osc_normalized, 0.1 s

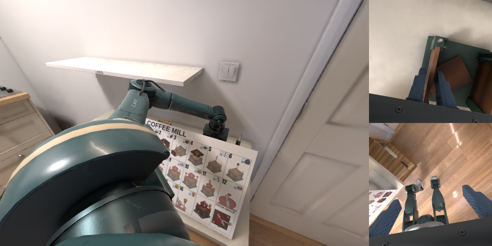R 391 -143 418, 0 0 -100, 0 -100 0, 110. L 487 423 76, 21 14 -97, 55 -83 0, 18. Base. Head 57 34. Camera 77 74 557, 45 69 -56, 84 -54 0

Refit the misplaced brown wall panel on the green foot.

[0.000, 0.000, 0.000, 0.000, 0.000, 0.000, -1.00, 0.002, -0.001, 0.051, 0.009, -0.012, -0.041, 0.67, 0.000, 0.000, 0.000, 0.000, 0.000]
